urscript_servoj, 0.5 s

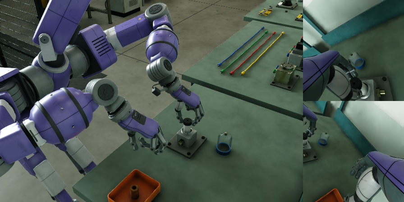R joints 133 45 -84 113 -103 75 -131, 524 -80 192, 0 0 -100, 92 39 0, 46, tips 15 16 125, 24 77 125, 6 78 125, -10 40 66. L joints -28 135 59 118 67 -74 97, 534 179 114, 0 0 -100, -94 -35 0, 31, tips 15 -24 125, 24 -69 126, 6 -71 126, -10 -40 66. Torso joints 372. Base. Camera 865 -574 780, -44 69 -58, 85 53 -3
servoj([2.3234, 0.7802, -1.4653, 1.9792, -1.8001, 1.3042, -2.2914]) # right
rq_move(132) # right
set_thumb([0.015, 0.016, 0.125]) # right
set_index([0.024, 0.077, 0.125]) # right
set_middle([0.006, 0.078, 0.125]) # right
set_ring([-0.010, 0.040, 0.066]) # right
servoj([-0.4930, 2.3553, 1.0229, 2.0650, 1.1690, -1.2890, 1.6848]) # left
rq_move(174) # left
set_thumb([0.015, -0.024, 0.125]) # left
set_index([0.024, -0.069, 0.126]) # left
set_middle([0.006, -0.071, 0.126]) # left
set_ring([-0.010, -0.040, 0.066]) # left
set_torso([0.372])
set_base([0.000, 0.000, 0.0000])

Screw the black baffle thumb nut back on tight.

set_thumb([0.015, 0.015, 0.125]) # right
set_index([0.024, 0.078, 0.125]) # right
rq_move(231) # left
set_thumb([0.017, -0.050, 0.117]) # left
set_index([0.022, -0.056, 0.122]) # left
set_middle([0.006, -0.057, 0.121]) # left
set_ring([-0.010, -0.040, 0.063]) # left
